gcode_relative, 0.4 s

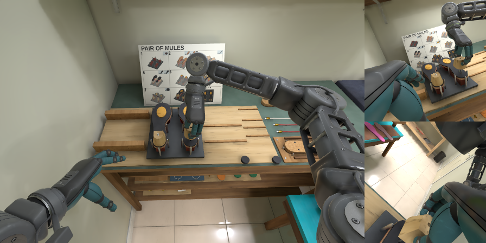R 443 -347 1035, 13 16 -98, -75 66 0, 37, tips 15 19 124, 24 71 125, 6 71 125, -10 43 56. L 437 -51 1107, -14 -39 -91, -70 69 -18, 96, tips 15 12 123, 21 -106 124, 4 -106 125, -13 -107 122. Head -46 50. Camera 213 -56 1523, 44 -46 -77, -72 -69 0

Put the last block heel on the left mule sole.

T1 G91 G1 X-0.6 Y-0.6 Z-20.5 A-0.4 B-0.3 C0.0 S21.9
